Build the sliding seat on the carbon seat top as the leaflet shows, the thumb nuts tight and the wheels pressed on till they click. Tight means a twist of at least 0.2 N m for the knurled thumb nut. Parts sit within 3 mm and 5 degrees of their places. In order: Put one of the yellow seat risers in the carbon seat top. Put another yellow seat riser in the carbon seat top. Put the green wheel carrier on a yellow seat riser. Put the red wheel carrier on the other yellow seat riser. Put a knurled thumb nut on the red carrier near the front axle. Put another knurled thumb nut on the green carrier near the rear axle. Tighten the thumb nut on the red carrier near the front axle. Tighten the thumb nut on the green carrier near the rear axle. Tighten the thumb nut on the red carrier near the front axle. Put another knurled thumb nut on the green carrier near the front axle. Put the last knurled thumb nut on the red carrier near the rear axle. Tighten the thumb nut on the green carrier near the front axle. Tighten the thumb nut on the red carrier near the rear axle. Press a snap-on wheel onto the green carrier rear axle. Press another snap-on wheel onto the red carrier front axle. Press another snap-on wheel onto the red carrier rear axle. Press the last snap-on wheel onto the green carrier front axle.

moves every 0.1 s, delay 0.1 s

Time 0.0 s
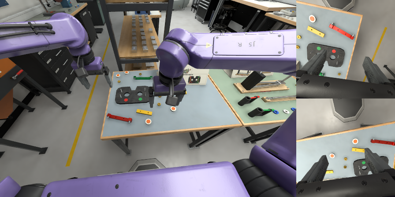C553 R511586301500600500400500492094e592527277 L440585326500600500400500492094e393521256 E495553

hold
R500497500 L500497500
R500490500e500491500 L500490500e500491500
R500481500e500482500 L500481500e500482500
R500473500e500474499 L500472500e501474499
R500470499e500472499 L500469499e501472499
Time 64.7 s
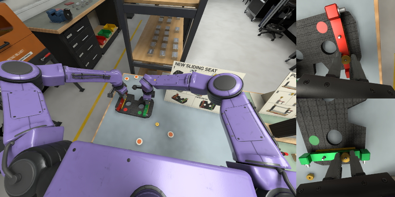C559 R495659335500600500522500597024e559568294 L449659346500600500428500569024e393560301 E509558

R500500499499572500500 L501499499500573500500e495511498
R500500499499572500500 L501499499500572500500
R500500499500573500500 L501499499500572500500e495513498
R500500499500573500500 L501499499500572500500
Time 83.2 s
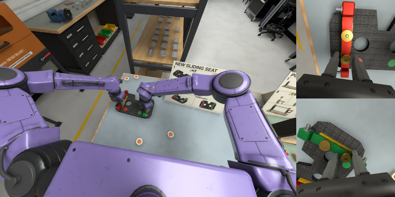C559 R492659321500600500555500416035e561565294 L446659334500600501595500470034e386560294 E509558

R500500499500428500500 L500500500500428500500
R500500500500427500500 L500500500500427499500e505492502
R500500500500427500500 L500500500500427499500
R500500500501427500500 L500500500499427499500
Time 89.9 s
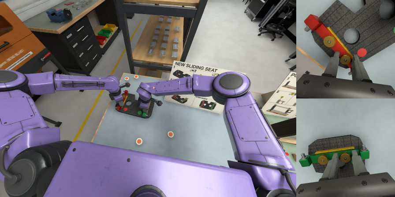C559 R492659321500600500480500402034e562567294 L446659334500600500546500411033e384562294 E509558

R500500500500433500500 L500500500500433500500
R500500500500429500500 L500500500500429500500e504492502
R500500500501428500500 L500500500500428500500
R500500500501428500500 L500500500500428500500
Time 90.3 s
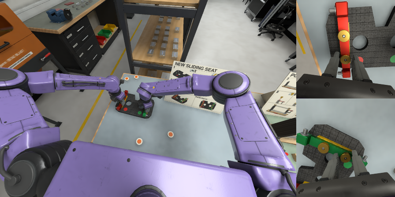C559 R492659321500600500555500416034e561565294 L446659334500600500595500470033e386560295 E509558

R500499500501428500500e496492499 L500500500500428500500e505491503
R500499499500428500500 L500499500500427500500
R500500500500428500500 L500500500500427500500
R500500500500428500500 L500499500500427500500e507489503
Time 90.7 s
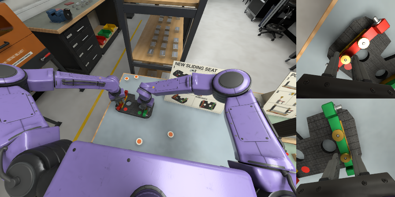C559 R492659321500600500599501484034e560563294 L446659334500600501587499550033e388556296 E509558

R501500500501427500500 L500500500500428500500
R500500500501427500500 L500500500500428499500
R500500500501427500500 L500500500500428499500e509488503
R500500500500428500500 L500499500500428499500
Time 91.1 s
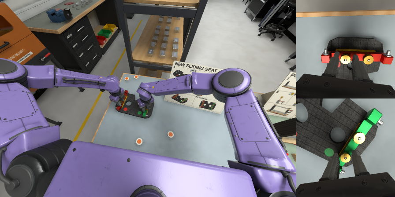C559 R492659321500600500584500554034e560563293 L446659334500600501531499595033e390554296 E509558

R500499500500428500500 L500499500499428500500e511487504
R500499500500428500500 L500500499499428500500
R500500500500428500500 L500500500499427500500e514485504
R500500500500427500500 L500500500500427500500
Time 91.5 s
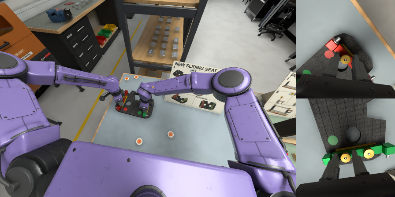C559 R492659321499600500517500599034e559562293 L446659334500600501451500587033e394549298 E509558

R500500499501427500500 L500499500500427500500e518483504
R500500500501427500500 L500499500500428500500
R500500499500428500500 L500500500500428500500e521482504
R500500500500428500500 L500500500500428500500
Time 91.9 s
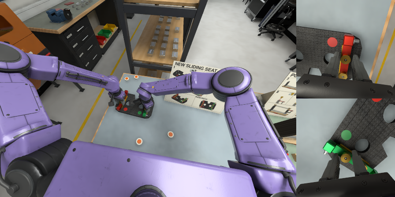C559 R492659321499600500438499579034e559561293 L446659334500600501402500522033e400543299 E509558

R500500500500428500500 L500500500500428499500e526482503
R500500500500440500500 L500500500500440499500
R501500500500462500500 L500499500500462500500
hold
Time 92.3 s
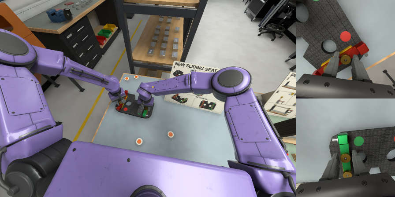C559 R492659321499600500401499510034e559561293 L446659334500600500417500445033e408537300 E509558

hold
hold
hold
R500499500500500500466 L501500500500500500466
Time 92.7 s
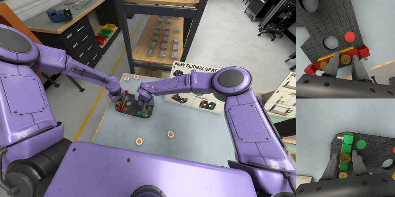C559 R492659321499600500400499495034e559561293 L446659334500600500426500433033e410536300 E509558

hold
hold
hold
R500500500500504500500 L500500499500504500500
R500500500500523500500 L500500499500524500500e486508498
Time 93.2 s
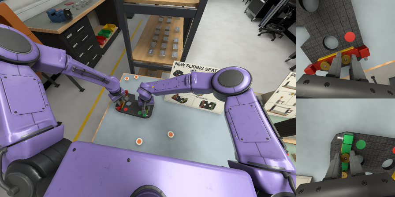C559 R492659321499600500400499495024e559561293 L446659334500600500426500433023e411536300 E509558

R500500500500545500500e497498500 L500500499500546500500
R500500500500562500500 L500500499500562500500
R500500500500570500500 L500500500500569500500e472520496
R500499500500572500500 L500500500500572500500
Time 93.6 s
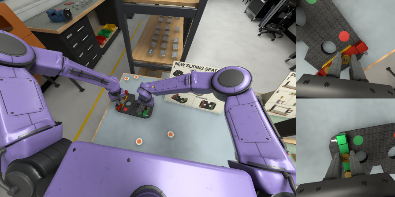C559 R492659321499600500406499534024e559561293 L446659334500600501405500467023e405539300 E509558

R500499500500572500500 L500500500500572500500e475521495
R500499500500572500500 L500500500500572500500
R500499500499573500500 L500500500500572500500e481519496
R500499499499573500500 L500500500500572500500
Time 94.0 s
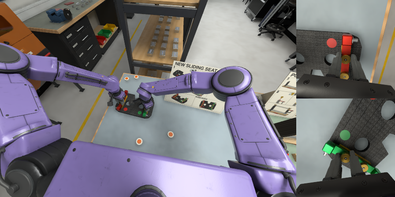C559 R492659321499600501461499592024e559561293 L446659333500600501412500547023e397545298 E509558

R500499499499573500500 L500500500500573500500e484518496
R500499499500572500500 L500500500500573500500
R500499499500572500500 L500500500500572500500e488515496
R500499499500572500500 L500500500500572500500
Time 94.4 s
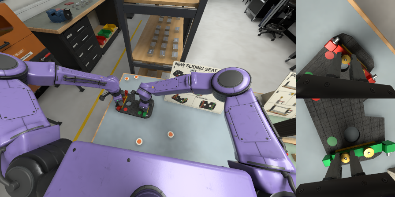C559 R492659321500600500542500591024e559562293 L446659333500600500476500597023e392551297 E509558

R501499499500573500500 L500500500501572500500e490514496
R501499499499573500500 L500500500501573500500
R501499500499573501500 L500500500501572500500e491513496
R500499500499572501500 L500500500501572500500
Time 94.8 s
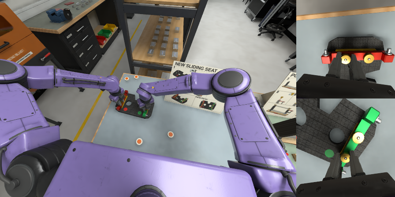C559 R492659321500600501596500530024e560563293 L446659334501600500555500583023e389555296 E509558

R500499500500572500500e502501500 L500500500501572500500e494512497
R500499500500572500500 L500500500501573500500
R500499500500573500500 L500500500501573500500e494511497
R500499500500573500500 L501499500501573500500
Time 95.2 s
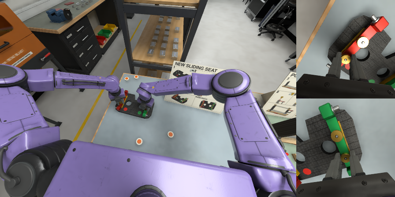C559 R492659321500600500586500450024e560564294 L446659334500600500599500515023e386559295 E509558

R500499500500573500500 L501499500500572500500e494511497
R500499499500572500500 L501499499500572500500
R500499499500568501500 L501499499500568500500
R500499499500549501500 L501499499500549500500
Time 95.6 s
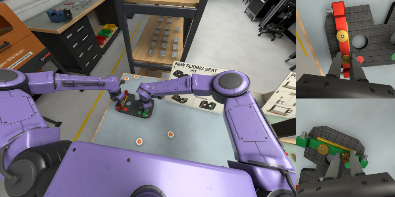C559 R492659321500600500520500402024e561566294 L446659334500600500578500437023e385562294 E509558

R500499499500527501500 L501499499500527500500
hold
L501499499500503500500
hold
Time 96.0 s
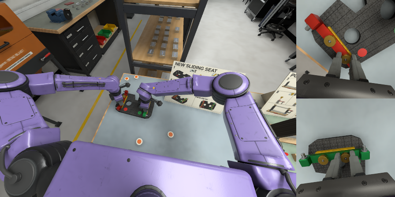C559 R492659321500600500478500403024e562567294 L446659334500600500544500410023e384563294 E509558

hold
hold
R500499500500500500511 L500499499500500500510
hold
hold
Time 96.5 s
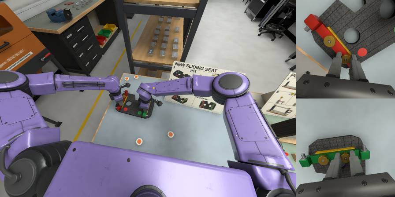C559 R492659321500600500477500403029e562567294 L446659334500600500544500410032e384563294 E509558

hold
R500500500500488500500 L500501500500487500500
R500500500500466500500 L500500500500465500500e502497501
R500500499500445500500 L501500500500445500500
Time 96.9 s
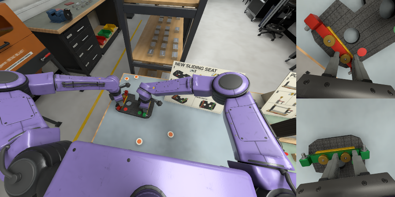C559 R492659321500600500480500402035e562567294 L446659334500600500546500411033e384563294 E509558

R500500499500433500500e496493500 L501499500500433500500e504495502
R500500499500429500500 L500500500500429500500
R500500500500428500500 L500500500500428500500
R500500500500428500500 L500500500500428500500e504492502
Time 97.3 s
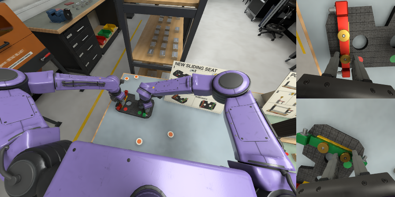C559 R492659321500600500555500416035e561564294 L446659334500600500595500470033e386560295 E509558

R500499500501428500500 L501499500500428500500
R500499500501427500500 L500499500500427500500
R500499500501427500500 L500499500500427500500e505490502
R501500500500427500500 L500500500500427500500
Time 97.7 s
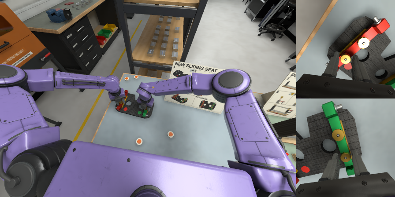C559 R492659321500600500597500474035e560563294 L446659334501600500591499541033e387558295 E509558

R501500500500428500500 L500500500500428500500
R500500500500428500500 L500500500500428500500e508488503
R500500500501428500500 L500500500500428500500
R500500500501428500500 L500500500500428500500e509488503
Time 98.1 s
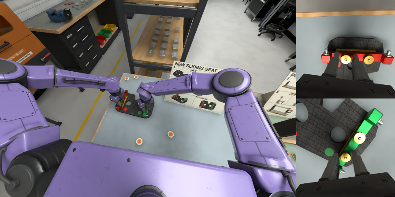C559 R492659321500600500584500554035e560563293 L446659334500600501531499595033e390554296 E509558

R500500500500428500500 L500500500500428500500
R500500500500428500500 L500499500500428499500e512486504
R500500500500427500500 L500500500500427499500
R500500500500427500500 L500499500500427499500e515484504
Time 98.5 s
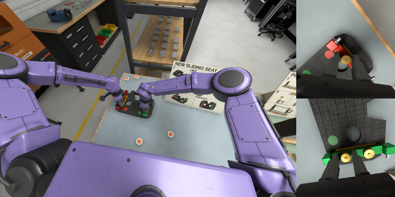C559 R492659321500600500517500598035e559562293 L446659334500600501451499587033e393549298 E509558

R500500500500427500500 L500500500500428500500
R500500500501428500500 L500499499499428500500e518484504
R500499500501428500500 L500500500499428500500
R500500499500428500500 L500500500500427499500e522483503
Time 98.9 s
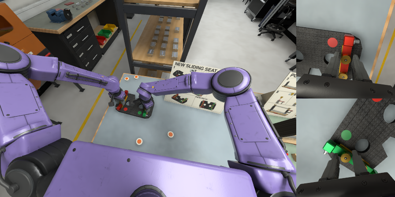C559 R492659321499600500438500579035e559562293 L446659334500600501403500522033e399544299 E509558

R500500500500428500500 L500500500500428500500
R501500500500440500500 L500499499500440500500
R501499500500462500500 L500499500500462500500e514490501
hold
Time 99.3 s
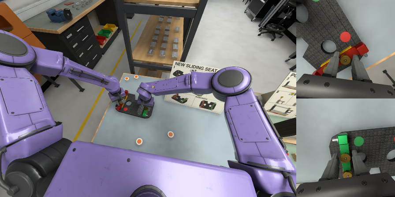C559 R492659321499600500400499504035e559561293 L446659334500600500420500440033e409537300 E509558

hold
R499500500
hold
R500500500500500500466 L500500500500500500466
